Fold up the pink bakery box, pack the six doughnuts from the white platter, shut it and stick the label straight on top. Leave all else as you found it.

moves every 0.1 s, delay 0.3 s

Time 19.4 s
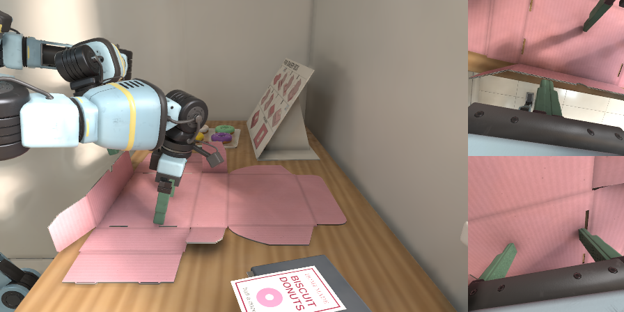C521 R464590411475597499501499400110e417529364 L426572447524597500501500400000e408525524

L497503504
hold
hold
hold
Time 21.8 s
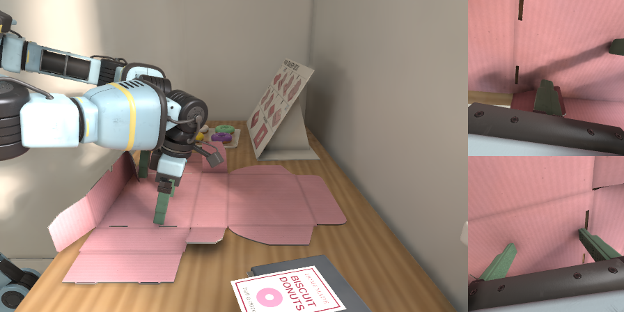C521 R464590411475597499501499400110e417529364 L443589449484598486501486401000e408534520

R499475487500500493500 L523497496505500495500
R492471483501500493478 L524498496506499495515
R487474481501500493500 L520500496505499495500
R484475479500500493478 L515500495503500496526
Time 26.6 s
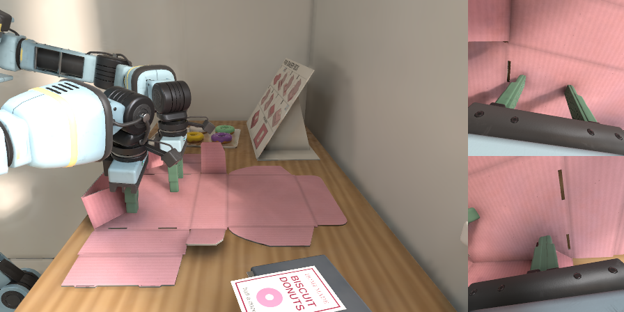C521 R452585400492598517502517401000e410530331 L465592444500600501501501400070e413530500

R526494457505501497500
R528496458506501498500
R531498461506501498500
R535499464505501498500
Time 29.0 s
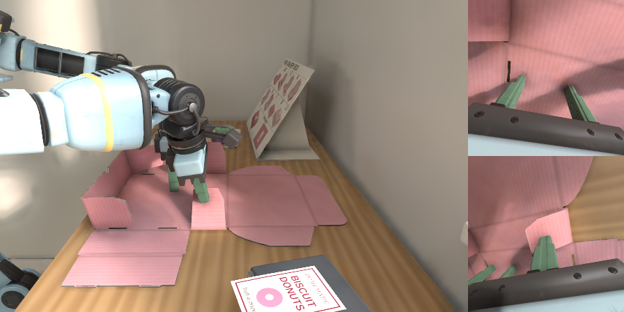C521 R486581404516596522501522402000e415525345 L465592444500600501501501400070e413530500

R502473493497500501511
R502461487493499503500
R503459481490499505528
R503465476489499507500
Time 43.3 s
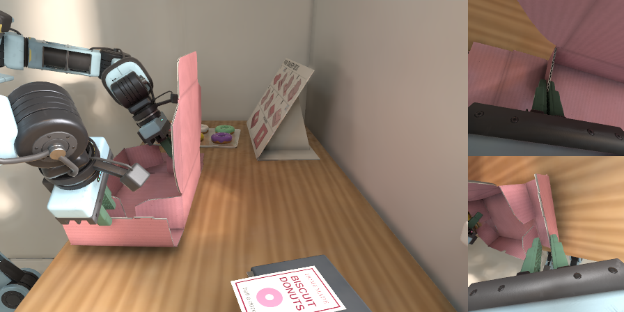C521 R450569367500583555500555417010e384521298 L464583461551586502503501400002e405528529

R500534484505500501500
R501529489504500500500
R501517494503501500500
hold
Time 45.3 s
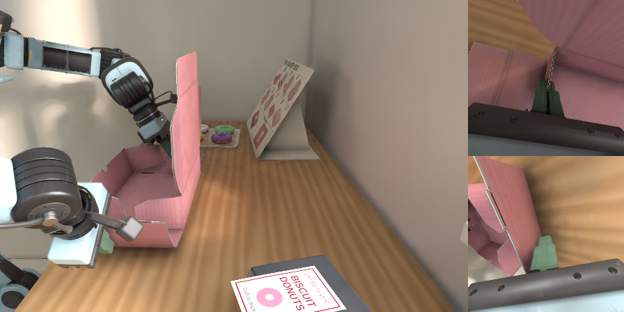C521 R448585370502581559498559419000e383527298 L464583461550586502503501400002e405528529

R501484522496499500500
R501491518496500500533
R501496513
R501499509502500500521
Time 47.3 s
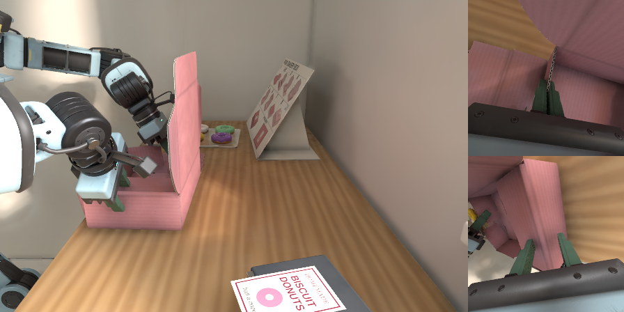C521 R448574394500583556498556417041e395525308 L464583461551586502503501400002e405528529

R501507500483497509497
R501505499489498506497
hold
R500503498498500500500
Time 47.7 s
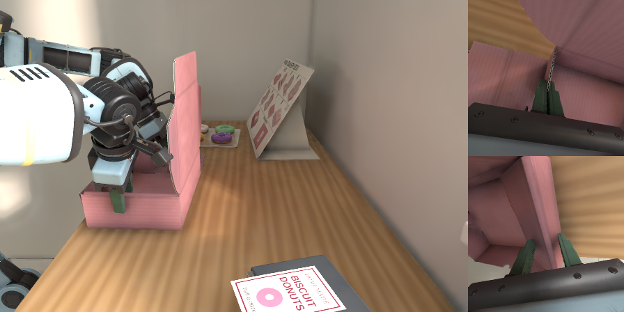C521 R448578396487593533497533406041e405521320 L464583461551586502503501400002e405528529

hold
R500502498
hold
hold
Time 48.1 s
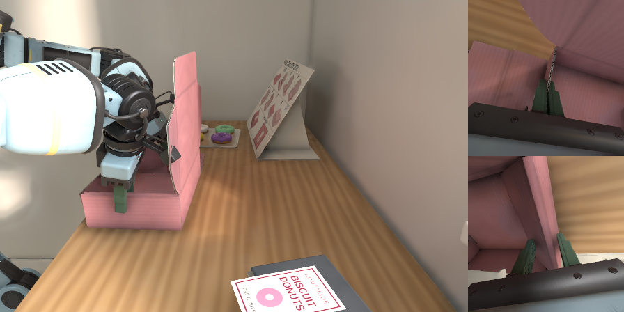C521 R448578396482595525497524403039e408519325 L464583461551586502503501400002e405528529

R501505498493499505496
R501507497486499509491
R501508498484499511500
R501510499486499513490
R501513497490499515493
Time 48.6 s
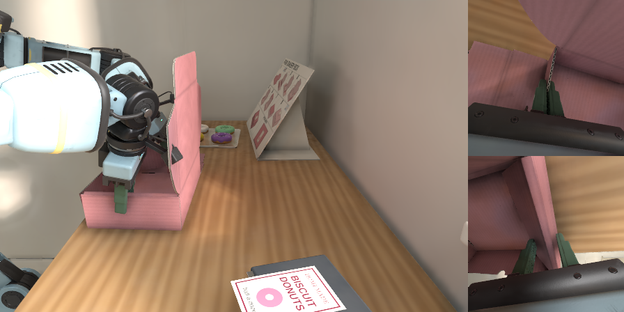C521 R448579396477596518497518402031e409519327 L464583460551586502503501400002e405528529

R500516499495499515493
R500512498498499510494
R500506499500499504492
R500503498500500500492
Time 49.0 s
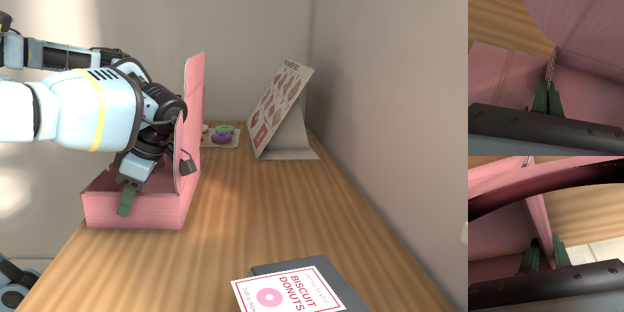C521 R448583395458591502496501400022e415520341 L464583460551586502503501400002e405528529

hold
R501502501500500500495
R501502501500499500495
hold
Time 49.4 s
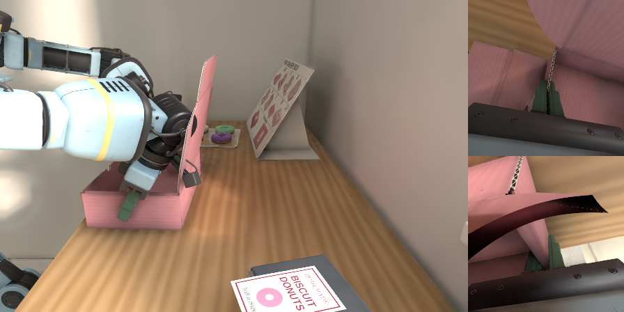C521 R448584394453588502496500400010e416523345 L464583461550586502503501400002e405528529

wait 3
R501502501500499500507 L499509499500501503520
hold
hold
L502500500
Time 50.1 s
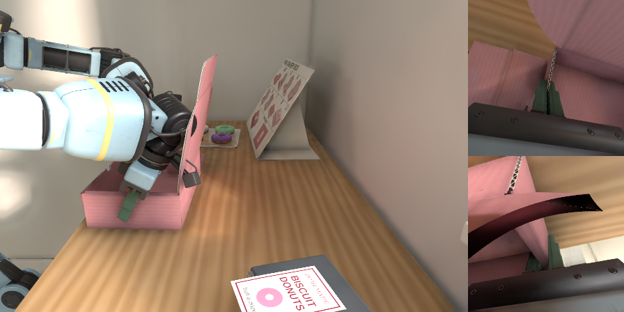C521 R448584394453588502496500400009e416523344 L464583461550586502503501400002e405528529

R500505500 L498494501500501501500
R500509500 L494484502500502502500
R500515499 L490473504500502504500
R500520499e500506502 L486463507500503507500
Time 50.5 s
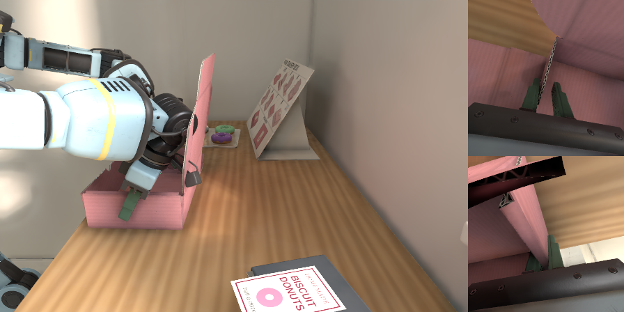C521 R448584394453588502497500400009e416522345 L464585460548588502502501400022e405528529

R499521499 L486466518500503510497
R498523498500500501500 L489477533500502512500e487481524
R498524498 L493491544500501514497
L497501549500500515500
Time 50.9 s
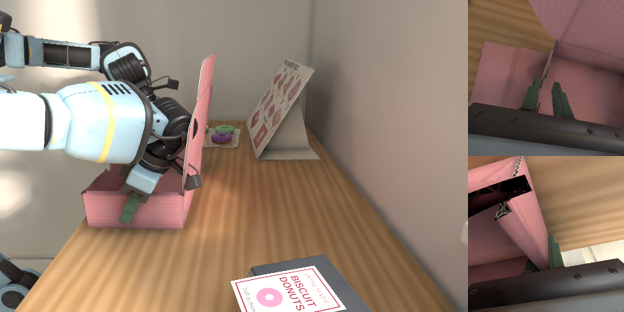C521 R449586394454589502497500400009e416523345 L458572463542591500498500400021e404523532

L497509549500500514497
L497515547501500513500
L496520545501500512497
L496524542500500511500e486503514
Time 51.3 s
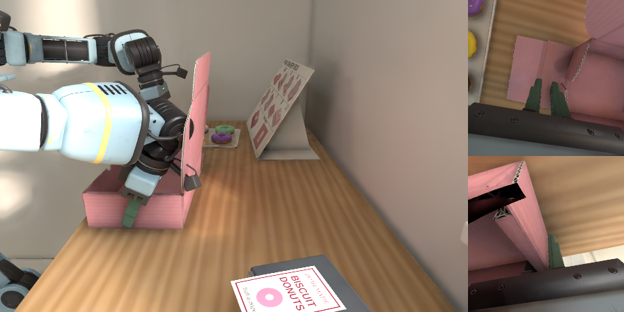C521 R449588394458591502497500400010e416523345 L455569482523597499497500400013e398518543

L496526534500500509497
L497526522501499507500
R495518498500500507515 L498521511501499506497
L501510503
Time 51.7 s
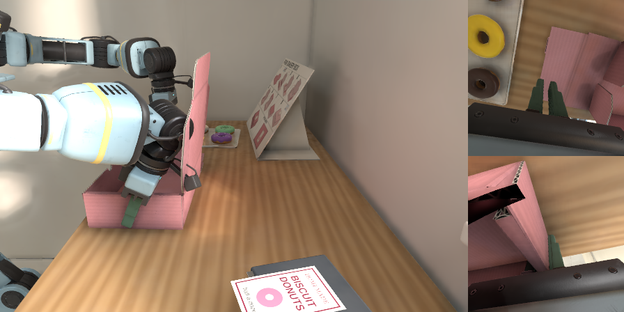C521 R449588394458591502497500400009e416523344 L452577501506600500497500400004e391520550

hold
hold
R494513497
R494506497
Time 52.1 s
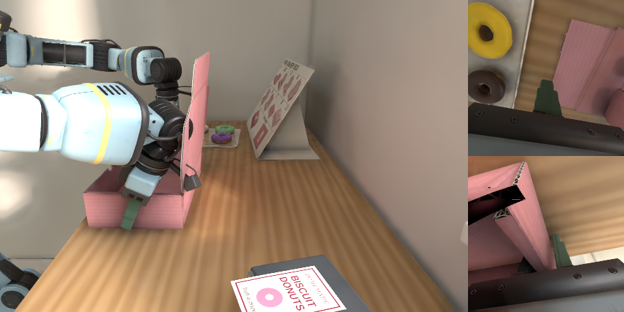C521 R450588394460591502497501400024e416523344 L450584505500600500497500400000e389522551

R494499497 L502501500
R495493498
R496492498
R498494499
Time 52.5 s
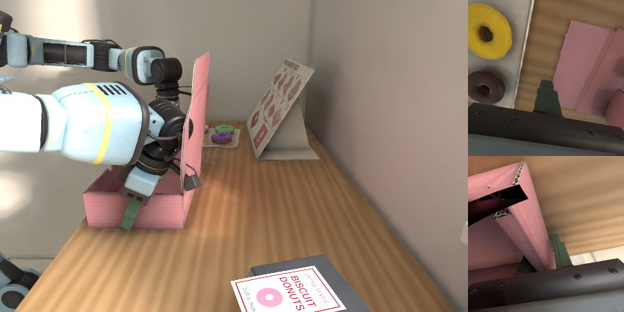C521 R449588394458591502497501400024e416523344 L451584505500600501498501400000e389522551

hold
hold
R500501500
hold
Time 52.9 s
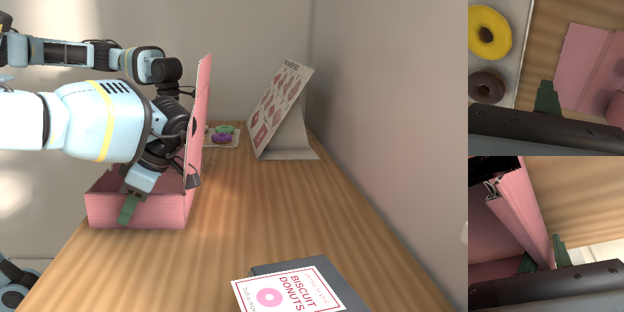C521 R448585393454589502497500400024e416522344 L451584505500600501498501400000e389522551

hold
R499501500
hold
hold
hold
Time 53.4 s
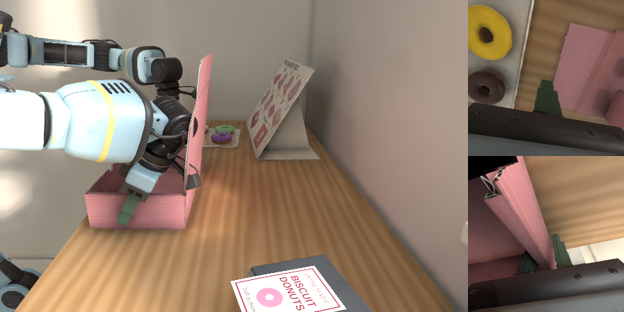C521 R448585393453588502497500400024e416522345 L451584505500600501498501400000e389522551

R500501499500499500500 L498509502
R500501499500498500476 L497517503
L497520504500499500500
L499518503
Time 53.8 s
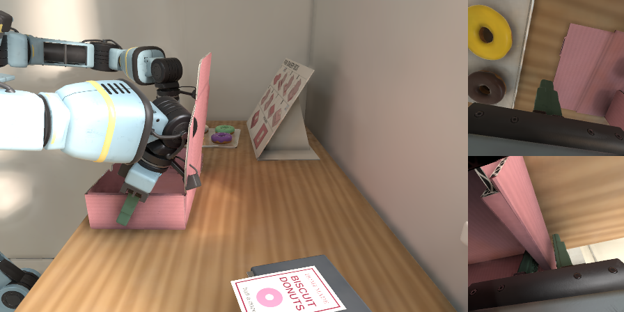C521 R448585393453588502497500400024e416522345 L451584505500600501498501400000e389522551

R500503499 L499515502
R500506499 L500512500
L500507500
L500507500499500500500
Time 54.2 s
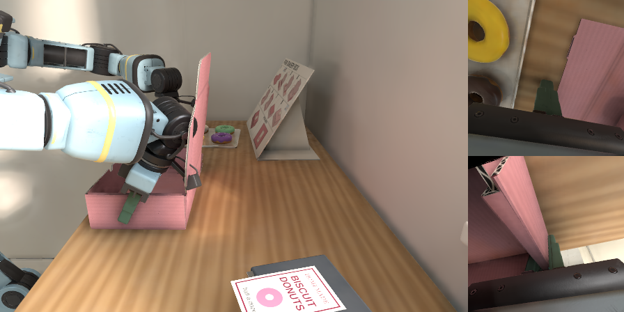C521 R448586393453588501499500400009e416522345 L450592507500600500498500400000e388525551

hold
L500507500500500500500
hold
L500506499
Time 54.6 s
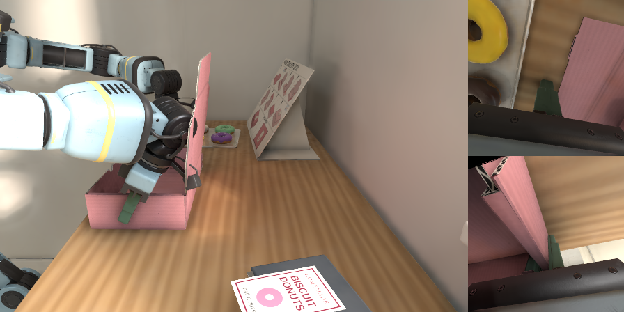C521 R448586393453588501499500400009e416523345 L450593507500600500498500400000e388526551

L500504496
L499502491
L499501485
L500500484
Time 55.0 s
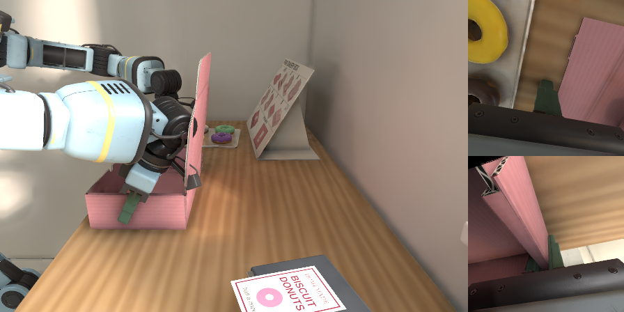C521 R448586393453588501499500400009e416523345 L450593507500600500499500400000e388526551

L500498489
R499506500 L500493492498500500500
L500482489494500500500e500491502
L501475485490500500500
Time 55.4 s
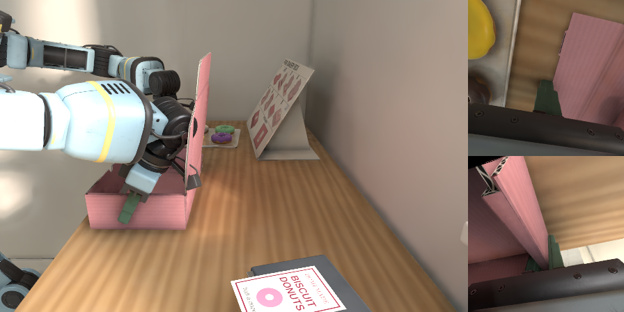C521 R448586393453588501499500400009e416523345 L449592503500600501499501400000e390526550

L501478482484501500500
L500488481480501500500
L500496481478501500500
L500501479478501500500
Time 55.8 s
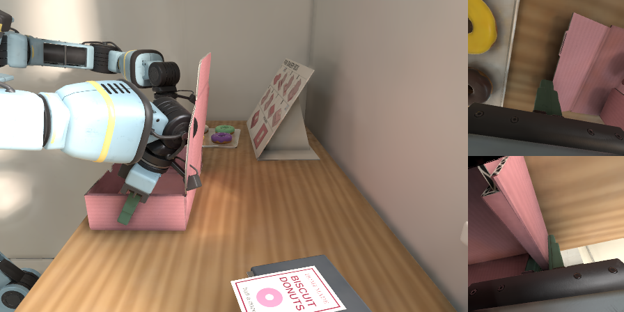C521 R448586392453588500499499400009e416522345 L449585500500600493500493400000e389524551

L500505477478501500500
L501503480479500500500
L501497480481500500500
L500492477484500500500
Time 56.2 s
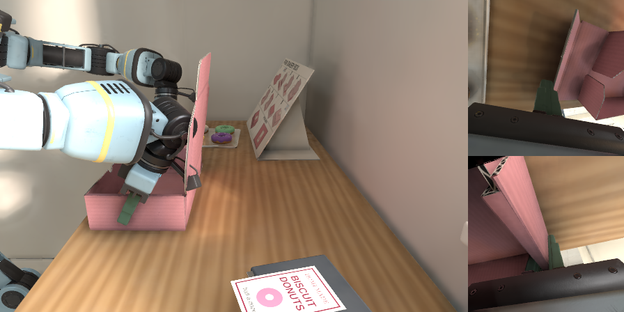C521 R448586392453588500499499400009e416522345 L449583493500593464499464407000e385526554

L500486472
L500483472500500500513e512492493
L500483472505501500500
L500486474505501500530
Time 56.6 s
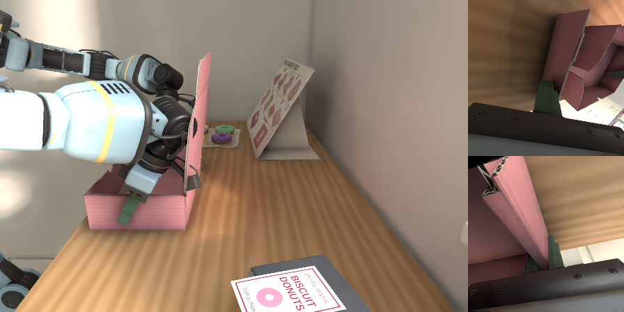C521 R448586392453588500499499400009e416522345 L449581485500581442499442419000e382531555

L500492479
L500497486499500500523
L500501491496500500500
L500502493495500500500
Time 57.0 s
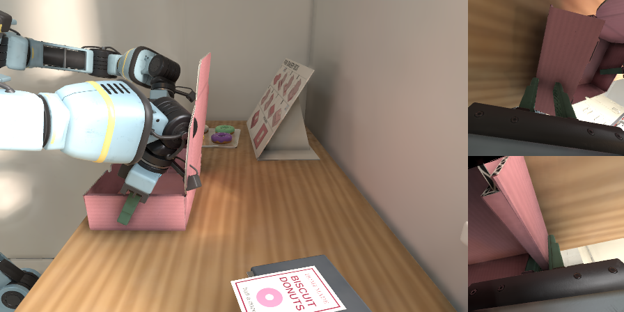C521 R448586392453588500499499400009e416522345 L449574474500584446499446416032e388528551

L500502496496500500500
hold
hold
L500502496493500501500
